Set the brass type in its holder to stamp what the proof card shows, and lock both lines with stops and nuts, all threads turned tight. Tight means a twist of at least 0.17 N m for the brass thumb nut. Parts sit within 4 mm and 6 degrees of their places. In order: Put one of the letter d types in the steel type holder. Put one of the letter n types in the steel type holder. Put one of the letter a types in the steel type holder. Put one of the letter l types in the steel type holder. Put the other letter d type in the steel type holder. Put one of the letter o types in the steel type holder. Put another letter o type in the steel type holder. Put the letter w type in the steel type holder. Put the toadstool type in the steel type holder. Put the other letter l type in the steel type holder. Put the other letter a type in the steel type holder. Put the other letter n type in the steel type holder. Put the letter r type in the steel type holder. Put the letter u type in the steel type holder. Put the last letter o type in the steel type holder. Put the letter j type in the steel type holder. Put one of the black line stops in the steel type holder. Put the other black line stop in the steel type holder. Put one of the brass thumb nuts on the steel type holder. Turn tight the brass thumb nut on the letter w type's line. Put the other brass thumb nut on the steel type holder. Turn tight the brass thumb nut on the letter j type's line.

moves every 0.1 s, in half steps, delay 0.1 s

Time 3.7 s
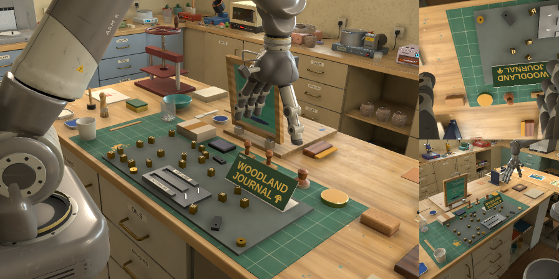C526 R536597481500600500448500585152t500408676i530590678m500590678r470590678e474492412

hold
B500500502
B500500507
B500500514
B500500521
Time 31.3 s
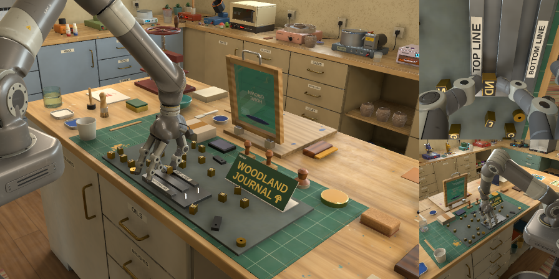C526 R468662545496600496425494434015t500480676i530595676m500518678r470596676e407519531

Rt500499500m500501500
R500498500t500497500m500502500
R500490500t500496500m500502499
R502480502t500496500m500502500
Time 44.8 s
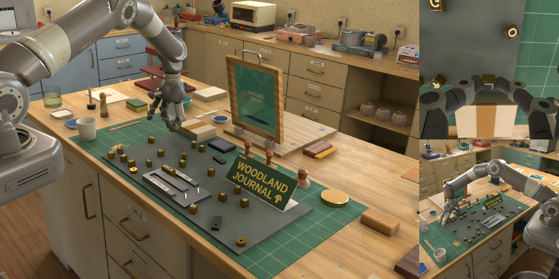C526 R466655609498600505451494587015t500479676i530605672m500518678r470600674e436533527

R507498446498596500500i500502498r500498501
R503500446500600500500r500498501
R505500442500604500500
R507498440498608500500
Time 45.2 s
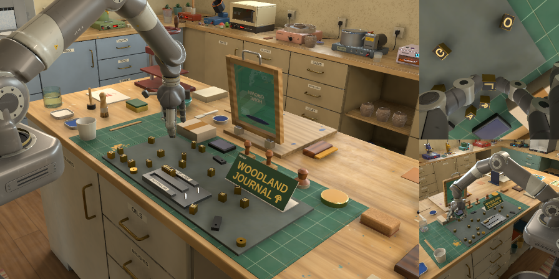C526 R468655597501600505524494597015t500479676i530600675m500518678r470597676e429524524

R507498440498610500500
R505500442500610500500
R507500440500608500500
R509498439500608500500
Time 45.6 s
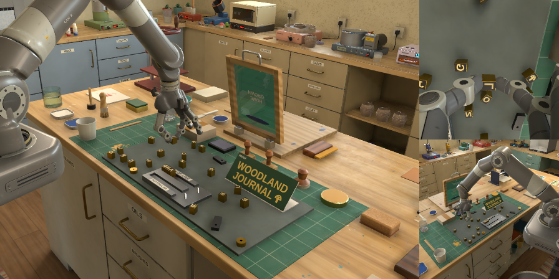C526 R469655584505600503588494547015t500479676i530601675m500518678r470596676e421518524

R507500440498610500500
R507500442498610500500
R507500442500608500500
R507500440500608500500
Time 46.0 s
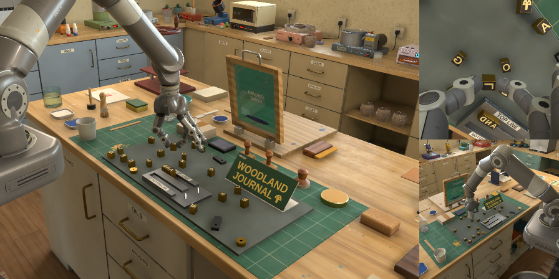C526 R471655570505600499594495466015t500479676i530601675m500518678r470596676e414516526

R507500438498610500500
R507500440498610500500
R509500441498608500500
R509500439500608500500
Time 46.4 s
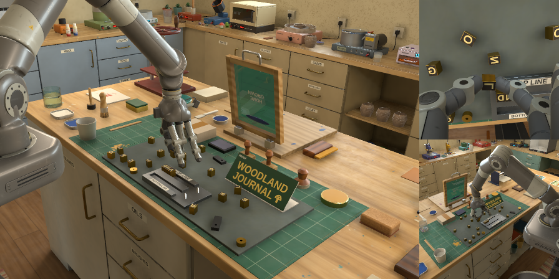C526 R472655557502600495537495407015t500479676i530601675m500518678r470596676e408516528

R507500440500608500500
R507500440498606500500
R507500444498600500500
R507500452500586500500
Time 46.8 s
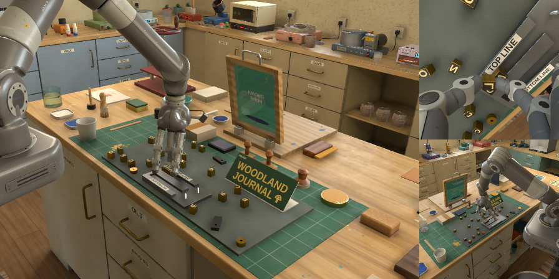C526 R474655544498600496457495410015t500479676i530601675m500518678r470596676e405518530

R504502466500560500500
R503508480498534500500
R502520492498514500500
R500524498
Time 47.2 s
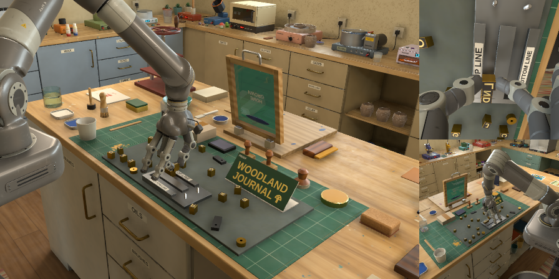C526 R475656537496600497425495434015t500479676i530601675m500518678r470596676e405521532

R500514500
hold
hold
hold
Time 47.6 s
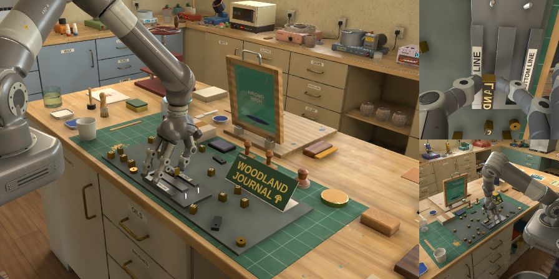C526 R475659537496600496425495434015t500479676i530601675m500518678r470596676e405522533

R498502500
R498506502
R498508502
R498508500
R498508500
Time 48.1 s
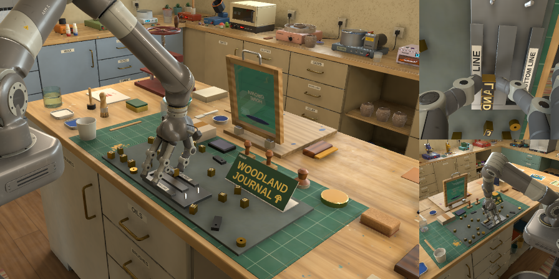C526 R474660538496600496425495434015t500479676i530601675m500518678r470596676e405523534

R498508502
R498506502500502500500
R498502502
hold
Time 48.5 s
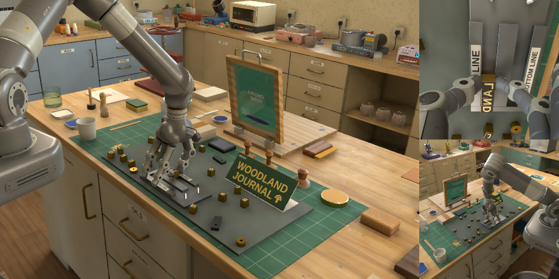C526 R474661538496600496424495435015t500479676i530601675m500518678r470596676e405524534

hold
Rt500511496i500506497m500483494
R500500500500498500500t500504499i500502499m500494498
Rt500499500i500499500m500501500
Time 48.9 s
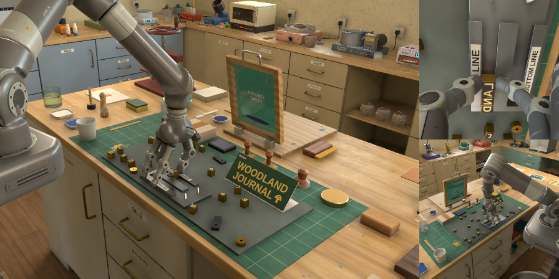C526 R474661538496600496425495435015t500479676i530604673m500518678r470596676e405524534

R500496500500500500500t500498500m500502500
R500484500t500496500i500498501m500503500
R498472502t500496500
R486472509500490500500t500497500i500508495m500503500r500510495
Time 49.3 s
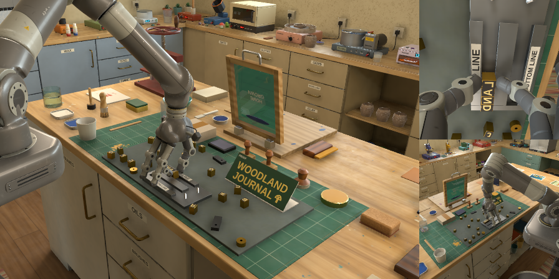C526 R474659538496600496425495434021t500477676i530601674m500521679r470596676e404522533

R469482518500474500500i500515490r500517490
R438492540500444500500i500518488r500517490
R409496561500418500500r500515490
R390498572500402500500i500508493r500513490
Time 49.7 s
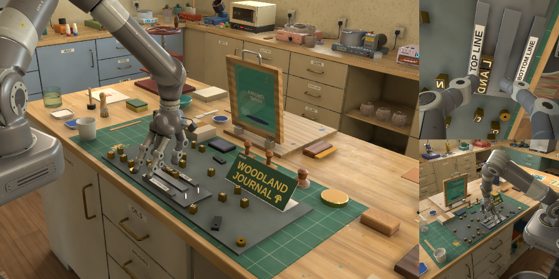C526 R464656545497600496449495414026t500474676i530617664m500523679r470612667e396516530

R384500575500396500500i500505495r500510492
R382500577500394500500
R382500577500394500500i500503497r500505496
R384500575500396500500i500506494
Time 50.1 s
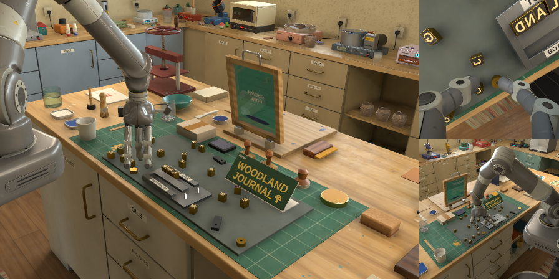C526 R439656561502600495526495404026t500474676i530618663m500523679r470623659e384511527

R392500570500404500500i500507494
R417502555500426502500
R444504535500450502500
R473510518500474502500
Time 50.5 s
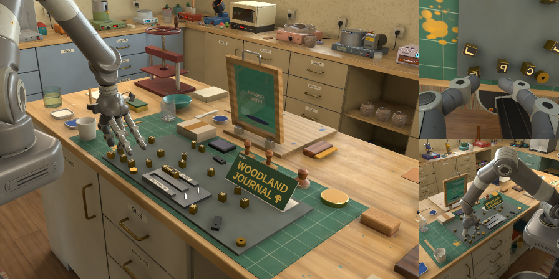C526 R418656575505600497579494439026t500474676i530622659m500523679r470625657e378511526

R492516504
hold
R502502500
hold
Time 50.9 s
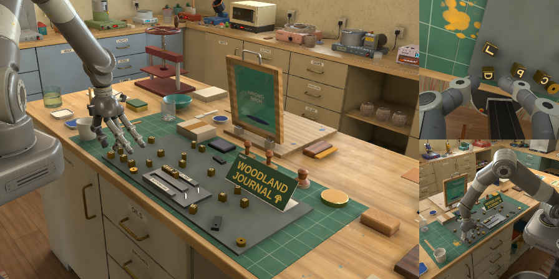C526 R416658577504600497583495445026t500474676i530624658m500523679r470625657e378512527

hold
R500510500500498500500
R500520500500496500500
R500526500
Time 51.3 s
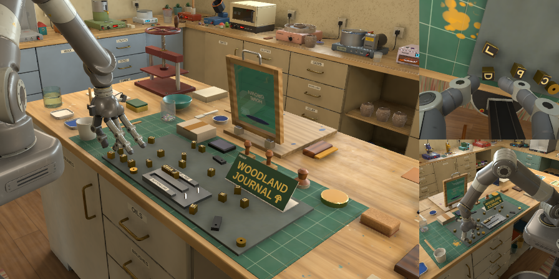C526 R415660576504600497584495446026t500474676i530624658m500523679r470625657e379513528

R500526500502498500500
R500520500
R500512498
hold
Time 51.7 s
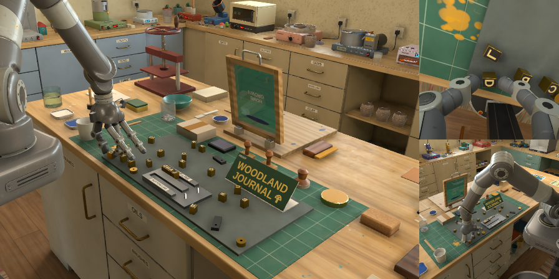C526 R415665577504600498585495447026t500474676i530624658m500523679r470625657e380516530

hold
hold
Rt500505500m500494499
hold
Rt500505500m500494500
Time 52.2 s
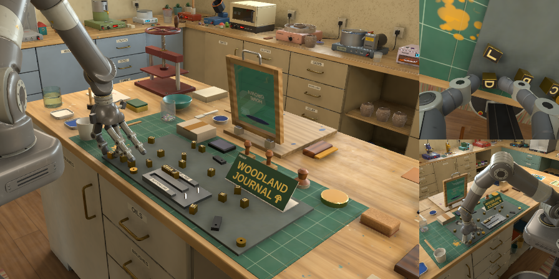C526 R415665576504600498585495447022t500476676i530624658m500521678r470625657e380516530

Rt500505500m500499500
Rt500504498i500500499m500492497r500498502
Rt500509496i500496503m500484493r500494505
Rt500513494i500493506m500477490r500493506
